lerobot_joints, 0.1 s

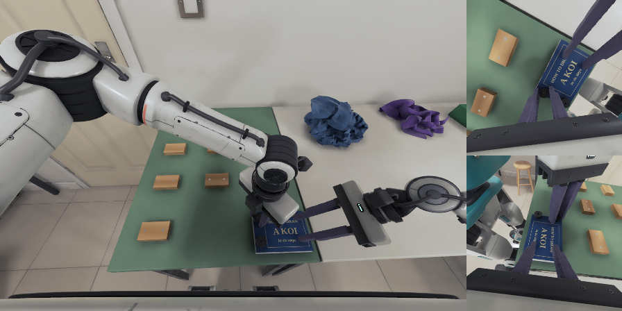R joints 67 86 -97 129 -69 43 -69, 286 -182 43, -1 68 -74, 100 2 0, 44. L joints 99 -3 -109 103 95 -69 -130, 312 -70 45, 0 0 -100, -80 -60 0, 26. Torso joints 325. Base. Head 0 50. Camera 146 0 510, 64 0 -77, 0 -100 0
{"right_j1.pos": 66.8, "right_j2.pos": 85.7, "right_j3.pos": -96.6, "right_j4.pos": 129.1, "right_j5.pos": -68.5, "right_j6.pos": 43.3, "right_j7.pos": -68.9, "right_grip.pos": 34, "left_j1.pos": 98.9, "left_j2.pos": -2.6, "left_j3.pos": -109.5, "left_j4.pos": 102.9, "left_j5.pos": 94.5, "left_j6.pos": -68.6, "left_j7.pos": -129.8, "left_grip.pos": 20, "t1.pos": 324.9, "forward.pos": 0.0, "left.pos": 0.0, "turn_left.pos": 0.0, "pan.pos": 0.0, "tilt.pos": 50.0}

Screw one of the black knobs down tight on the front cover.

{"right_j1.pos": 66.7, "right_j2.pos": 85.5, "right_j3.pos": -96.7, "right_j4.pos": 129.1, "right_j5.pos": -69.3, "right_j6.pos": 43.2, "right_j7.pos": -68.4, "right_grip.pos": 34, "left_j1.pos": 98.9, "left_j2.pos": -2.5, "left_j3.pos": -109.3, "left_j4.pos": 102.9, "left_j5.pos": 94.6, "left_j6.pos": -68.8, "left_j7.pos": -150.4, "left_grip.pos": 30, "t1.pos": 322.8, "forward.pos": -0.1, "left.pos": 0.0, "turn_left.pos": 0.0, "pan.pos": 0.0, "tilt.pos": 50.0}
